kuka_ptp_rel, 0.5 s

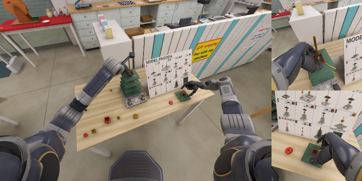R joints 46 59 -45 25 86 -75 -48, 586 -384 61, -16 47 -87, 95 32 0, 45, tips 15 6 124, 15 87 126, 6 44 74, -10 40 66, -21 39 60. L joints 21 52 -56 89 20 -77 77, 621 53 222, 22 -44 -87, -91 -42 -1, 25, tips 15 -19 124, 15 -73 126, 6 -45 65, -10 -42 58, -21 -42 52. Torso joints 565. Base. Camera 110 0 680, 61 1 -79, 1 -100 0

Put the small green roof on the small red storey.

R: PTP_REL {A1 -0.03, A2 0.02, A3 0.01, A4 -0.05, A5 0.01, A6 0.01, A7 -0.02}
L: PTP_REL {A1 0.23, A2 -1.34, A3 -0.50, A4 -0.49, A5 -0.98, A6 1.42, A7 -0.10}
L: GRIP(9.1)
